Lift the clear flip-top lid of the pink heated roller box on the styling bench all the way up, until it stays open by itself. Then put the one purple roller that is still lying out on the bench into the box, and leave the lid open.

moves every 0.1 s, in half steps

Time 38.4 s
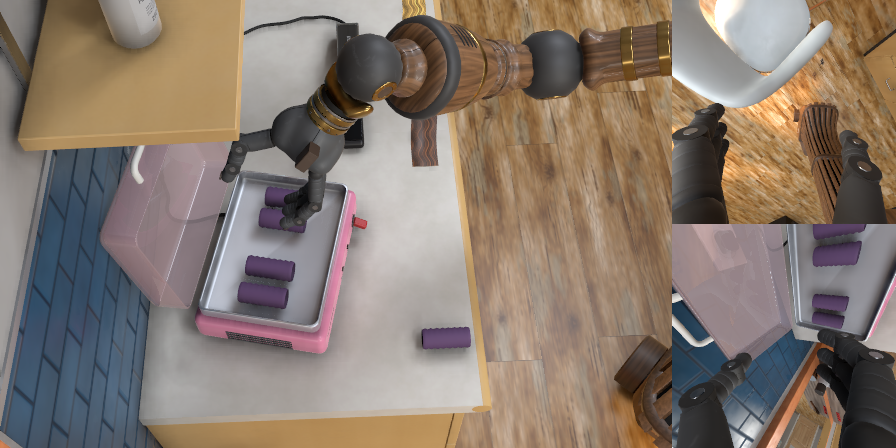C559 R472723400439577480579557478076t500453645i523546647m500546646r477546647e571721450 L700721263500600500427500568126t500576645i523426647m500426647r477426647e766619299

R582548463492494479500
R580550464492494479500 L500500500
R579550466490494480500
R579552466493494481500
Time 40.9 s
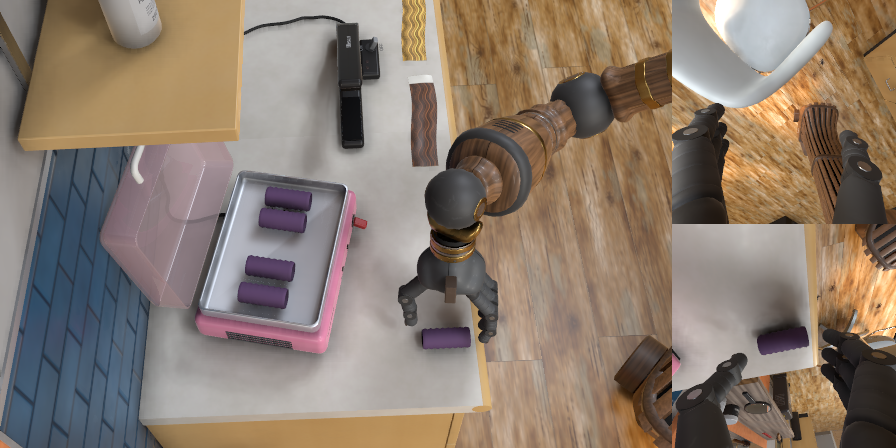C559 R535774377501596473599496491086t500447645i523551647m500551646r477552647e588747452 L700721263500600500427500568126t500576645i523426647m500426647r477426647e766619299

R504542485t500504500i500496500m500496500r500497500
R502532490501500502500i500496500m500496500r500496500
R500524496i500499500m500499500r500500499
R501512497i500498500m500498500r500498500
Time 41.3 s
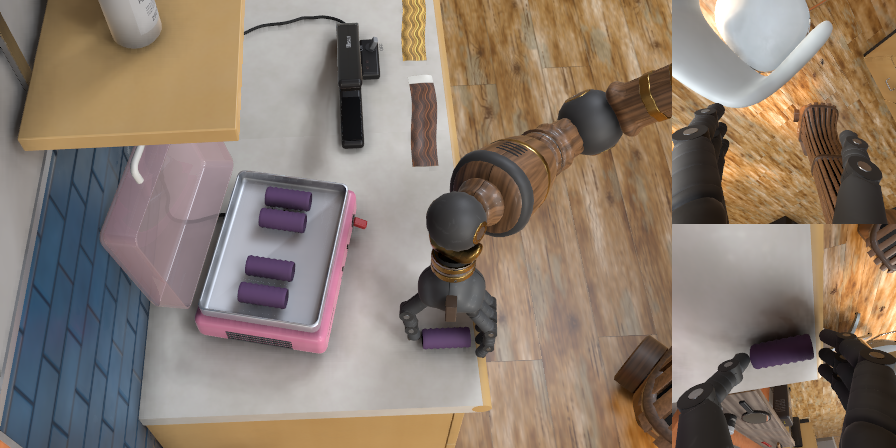C559 R535782374501597476600497491080t500451645i523548647m500548646r477549647e591751447 L700721263500600500427500568126t500576645i523426647m500426647r477426647e766619299

Rm500498500r500499500
Rt500504500i500496500m500496500r500497500
Rt500501500i500499500m500499500r500499500
Rt500504500i500497500m500497500r500497500
Ri500495500m500495500r500495500
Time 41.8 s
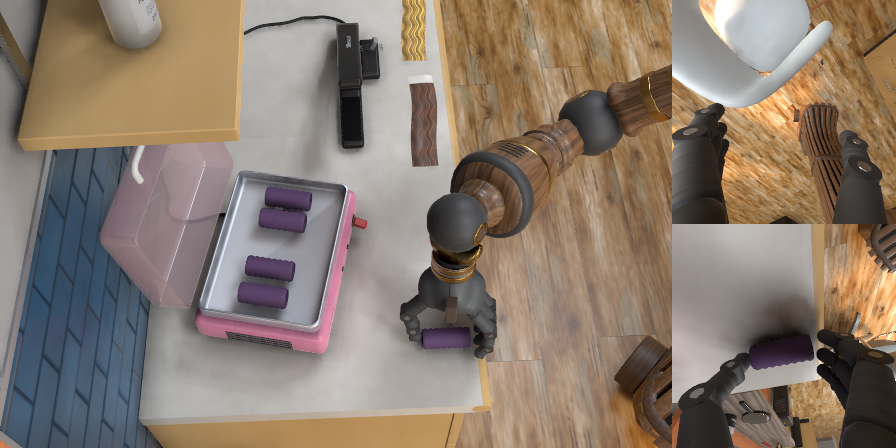C559 R535782374501597476600497491074t500453645i523545647m500545646r477546647e591751447 L700721263500600500427500568126t500576645i523426647m500426647r477426647e766619299

R500500500t500503500
Rt500503500i500495500m500495500r500495500
Rt500504500i500496500m500496500r500495500
Rt500505500
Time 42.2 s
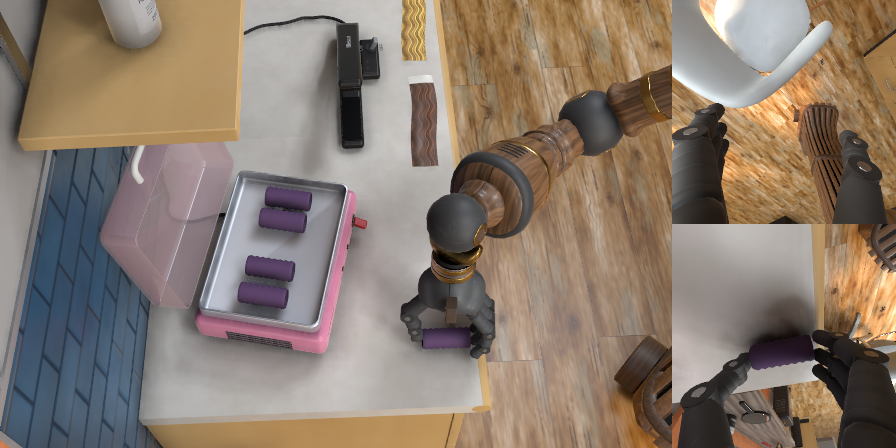C559 R535782374501597476600497491067t500456645i523540647m500540646r477540647e591751447 L700721263500600500427500568126t500576645i523426647m500426647r477426647e766619299

Rt500501500i500499500m500499500r500499500
Rt500503500i500499500m500498500r500499500
Rt500506500i500497500m500496500r500498500
hold
Rt500507500i500496500m500494500r500497500
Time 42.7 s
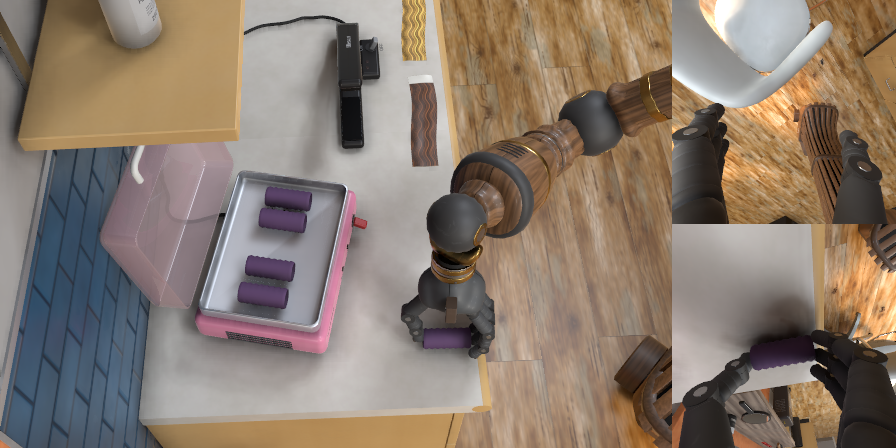C559 R535782374501597476600497491064t500458645i523539647m500540647r477538647e591751447 L700721263500600500427500568126t500576645i523426647m500426647r477426647e766619299

Ri500495500m500493500r500497500
hold
Rt500506499i500494499
R500496500t500505499i500495499
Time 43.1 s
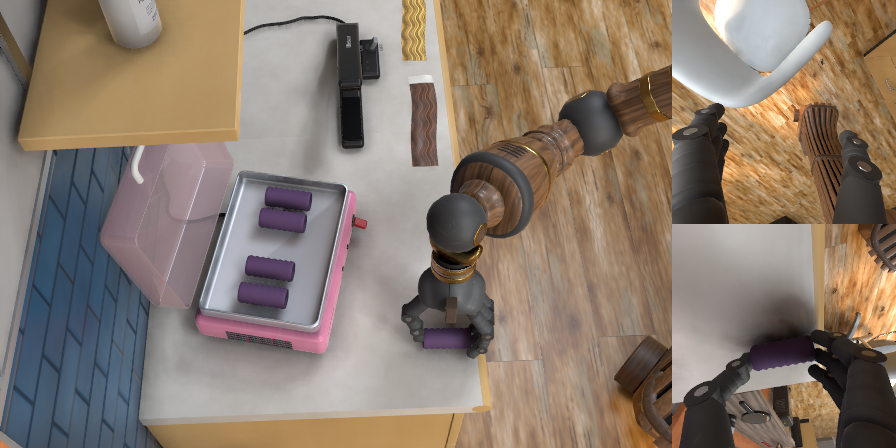C559 R535782374501597476600497491063t500459645i523538647m500539647r477536647e591751447 L700721263500600500427500568126t500576645i523426647m500426647r477426647e766619299

R498484501m500495499
R495470503t500504500i500497500m500496500
R485452510
R470438516500502500500t500503500r500501500
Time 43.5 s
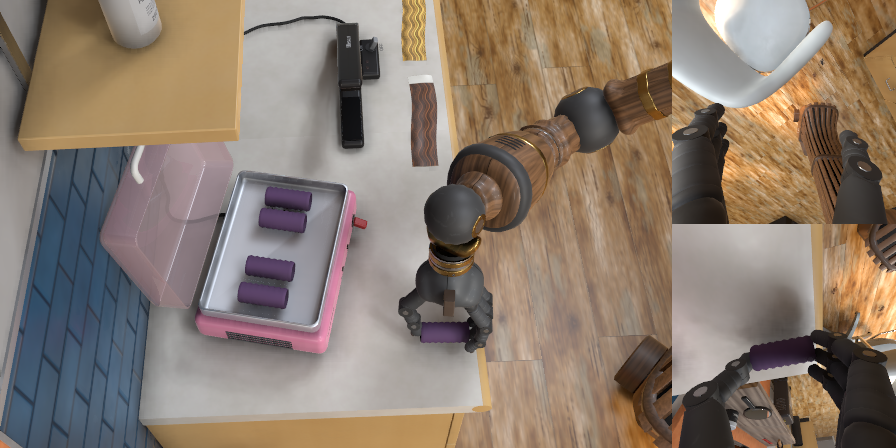C559 R533776375501597476600497491063t500459645i523539647m500539647r477536647e589748448 L700721263500600500427500568126t500576645i523426647m500426647r477426647e766619299

R450434526501504502500t500504500m500495499
R436438533501506502500i500496500
R425448538501506502500t500505500
R421456542502508504500r500499500
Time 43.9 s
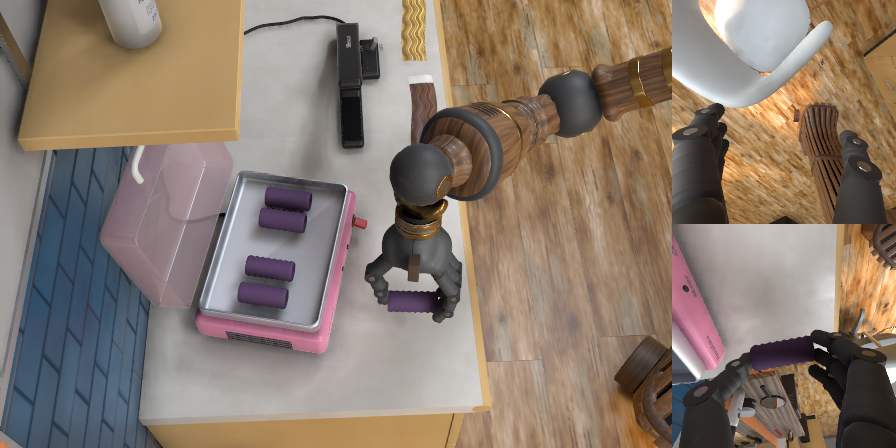C559 R522764381499597476599498487063t500458645i523538647m500539647r477536647e580739448 L700721263500600500427500568126t500576645i523426647m500426647r477426647e766619299

R419462543502510504500
R417468544503510505500
R414476543503510505500
R412480544503510505500
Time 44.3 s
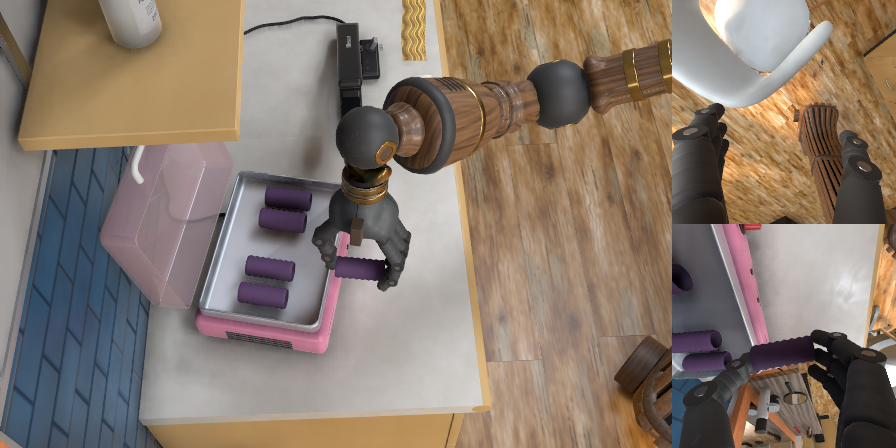C559 R504756390495597478598501481063t500459645i523538647m500539647r477536647e574730444 L700721263500600500427500568126t500576645i523426647m500426647r477426647e766619299

R411484545503510505500
R411490545503512505500t500504500
R422498540503512505500r500501500
R434502534503508505500
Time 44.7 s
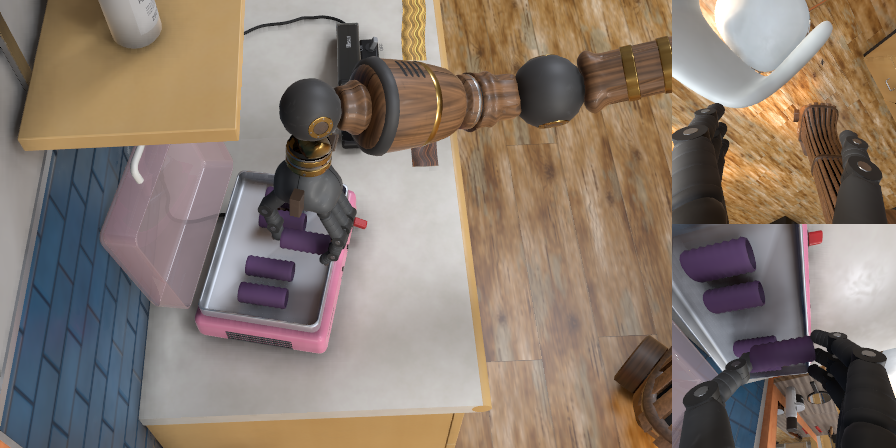C559 R484754400491597479596503473063t500458645i523538647m500539647r477536647e568718436 L700721263500600500427500568126t500576645i523426647m500426647r477426647e766619299

R453508522503506505500
R473512513
Rt500505500r500499500
hold
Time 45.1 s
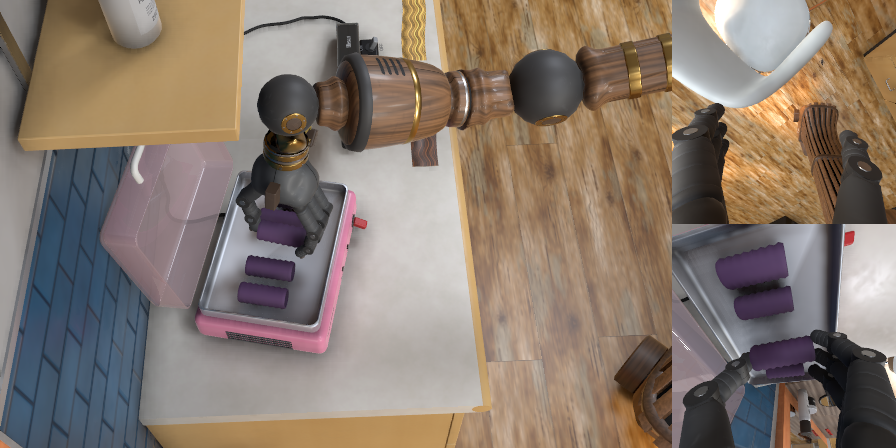C559 R475756404488597481595505469063t500458645i523538647m500539647r477536647e565712432 L700721263500600500427500568126t500576645i523426647m500426647r477426647e766619299

R500500500
hold
R500502500
R501514502
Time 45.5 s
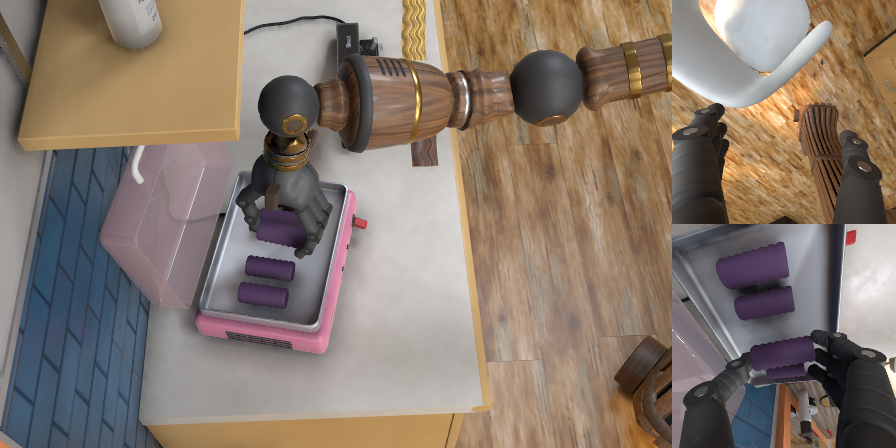C559 R475756404488597481595506469063t500458645i523538647m500539647r477535647e566712432 L700721263500600500427500568126t500576645i523426647m500426647r477426647e766619299

R501528502
R501536502r500501500
R501536502
R501530502
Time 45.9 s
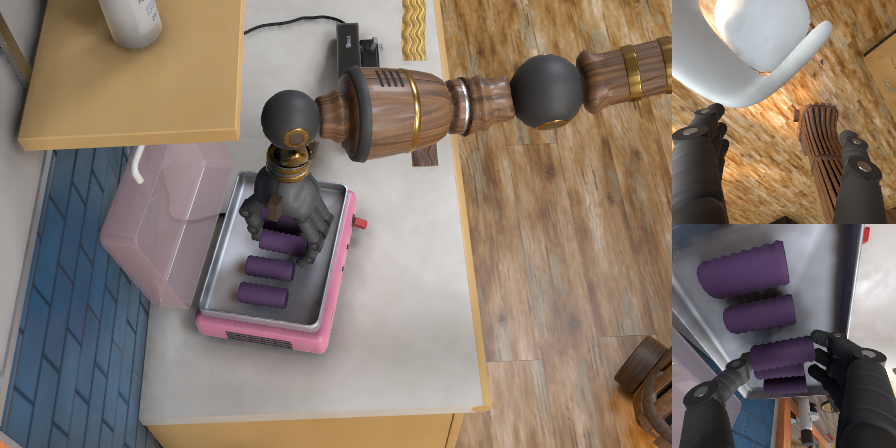C559 R475764405488597481595506469063t500458645i523538647m500539647r477536647e566714432 L700721263500600500427500568126t500576645i523426647m500426647r477426647e766619299

R501522502t500503500i500497500m500497500
Rt500501500i500499500m500499500
R502502499t500499500i500501500m500501500
Rt500498500i500502500m500503500r500502500
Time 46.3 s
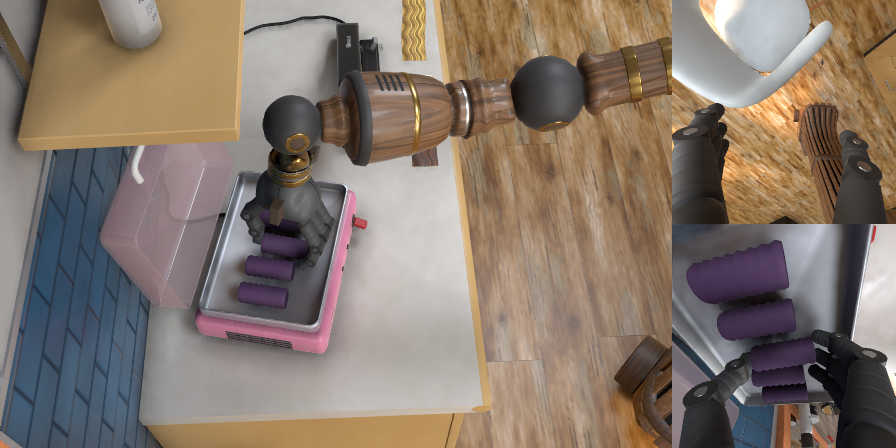C559 R475766405488597481595506469064t500457645i523540647m500539647r477536647e567715432 L701721263500600500427500568126t500576645i523426647m500426647r477426647e766619299

Rt500497500i500503500m500505500r500504500
Rt500495500i500504500m500506500r500505500
Rt500492500i500508500m500507500r500511500
Rt500494500i500506500r500509500
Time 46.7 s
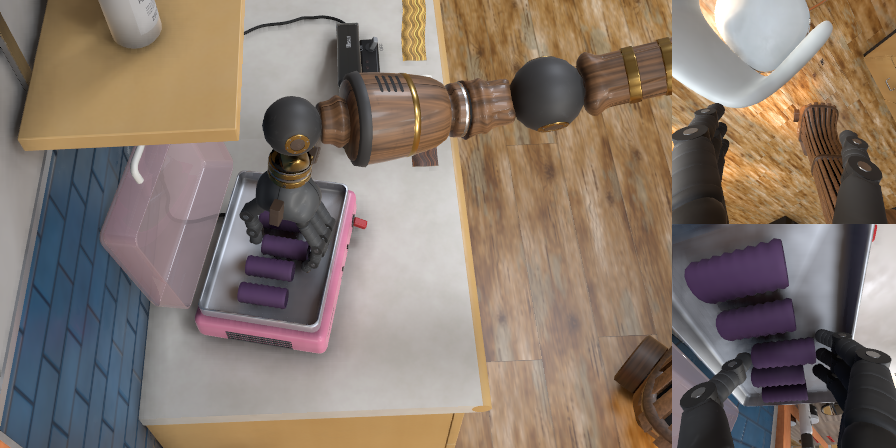C559 R475766405488597481595506469076t500452645i523545647m500545647r477544647e567715432 L700721263500600500427500568126t500576645i523426647m500426647r477426647e766619299

Rt500497500
hold
Rm500501500
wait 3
R503484501t500496500i500505500m500505500r500505500
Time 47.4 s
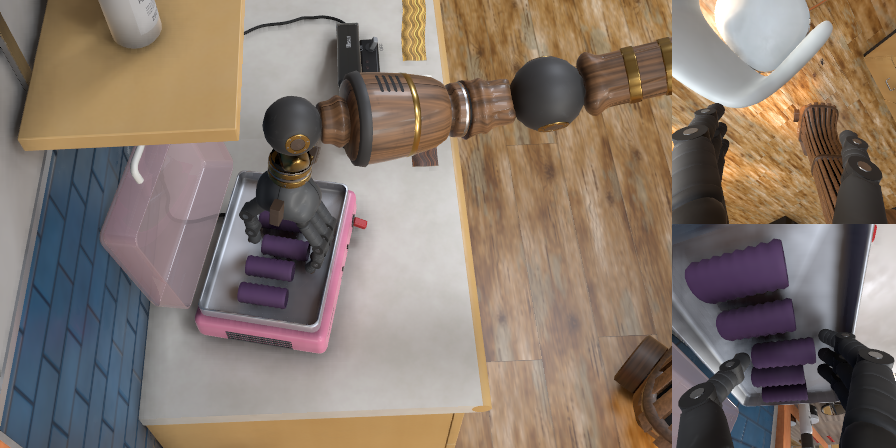C559 R475766405488597481595506469079t500451645i523547647m500548647r477548647e567715432 L700721263500600500427500568126t500576645i523426647m500426647r477426647e766619299

R503466501r500504500
R508444503t500491500i500509500m500509500r500509500
R518424505
R536414510r500505500
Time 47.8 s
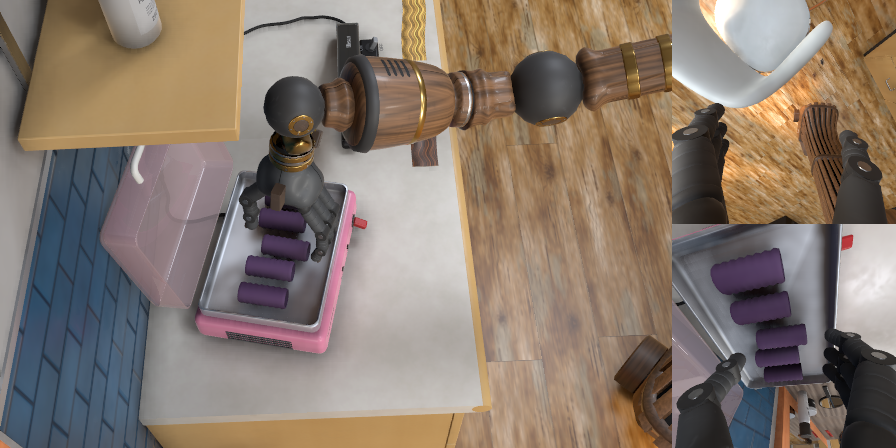C559 R477755405488597481595506469094t500444645i523555647m500555647r477555647e567715435 L700721263500600500427500568126t500576645i523426647m500426647r477426647e765619299

R553416514
R569426520
R579440522
R581456521
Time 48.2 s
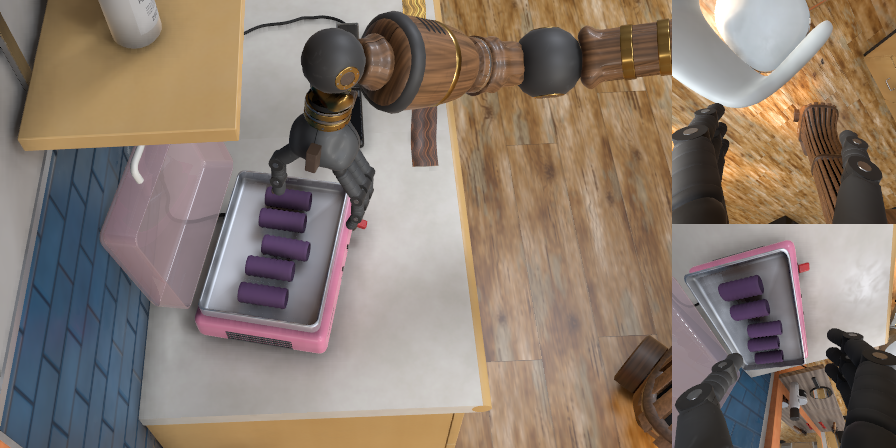C559 R491738409487597481595507469098t500442645i523557647m500557647r477557647e570719451 L700721263500600500427500568126t500576645i523426647m500426647r477426647e765619299

R576470519
R557482513
R537490509
R517496503
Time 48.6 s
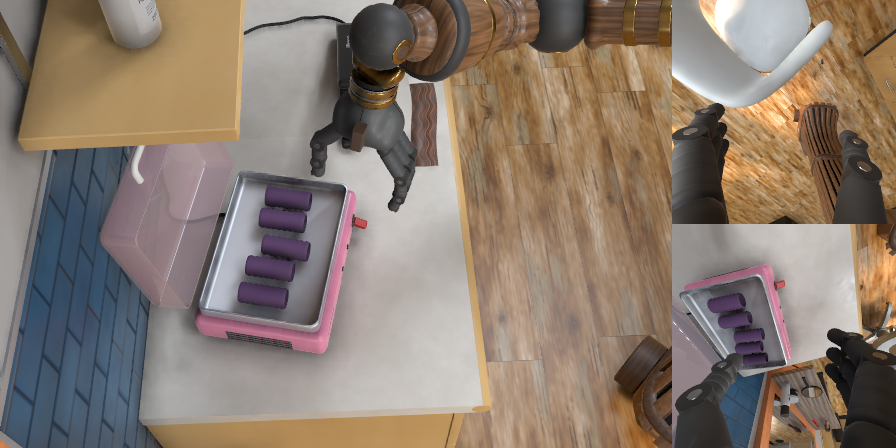C559 R503734412487597481595507469098t500442645i523557647m500557647r477557647e574715468 L701721263500600500427500568126t500576645i523426647m500426647r477426647e765619299

hold
R500500500
hold
hold
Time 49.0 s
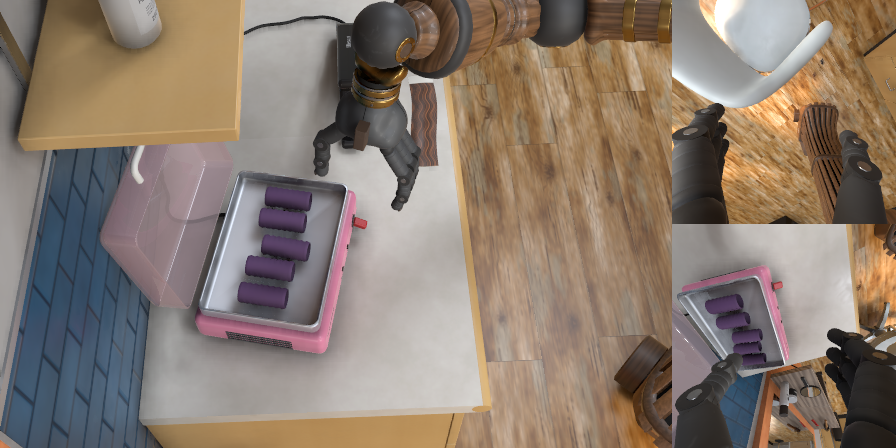C559 R505734412488597481595506469098t500442645i523557647m500557647r477557647e574715469 L700721263500600500427500568126t500576645i523426647m500426647r477426647e766619299

hold
hold
hold
hold
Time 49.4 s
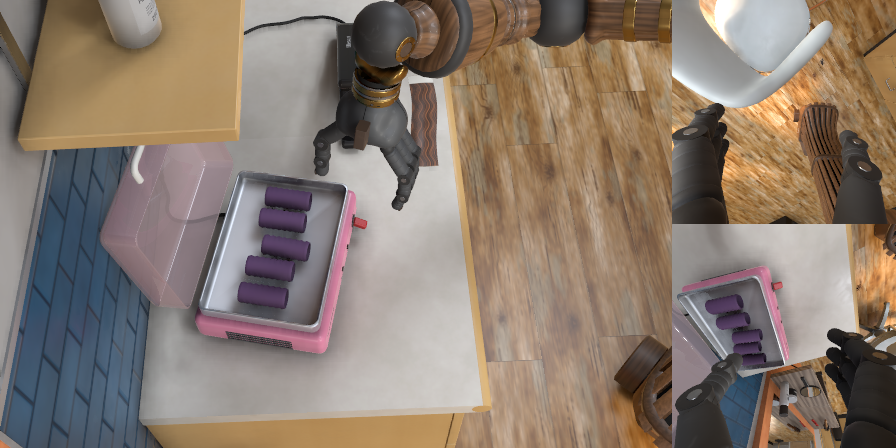C559 R505734412488597481595506469098t500442645i523557647m500557647r477557647e574715469 L700721263500600500427500568126t500576645i523426647m500426647r477426647e766619299

hold
hold
hold
hold
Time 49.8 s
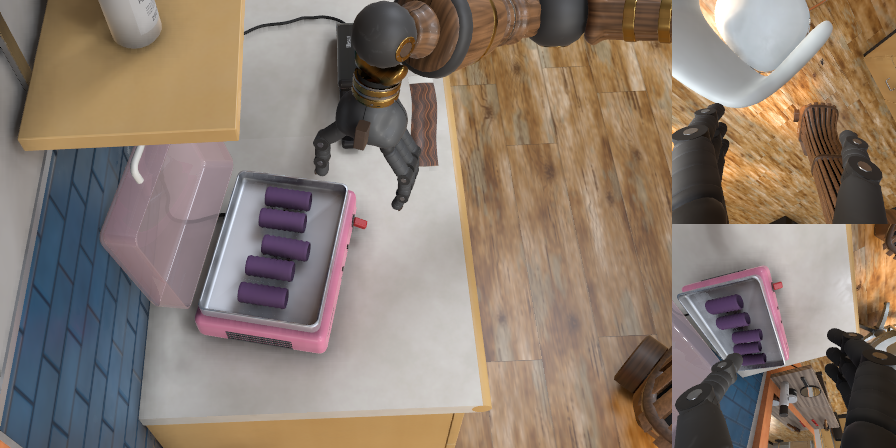C559 R505734412488597481595506469098t500442645i523557647m500557647r477557647e574715469 L700721263500600500427500568126t500576645i523426647m500426647r477426647e766619299

done
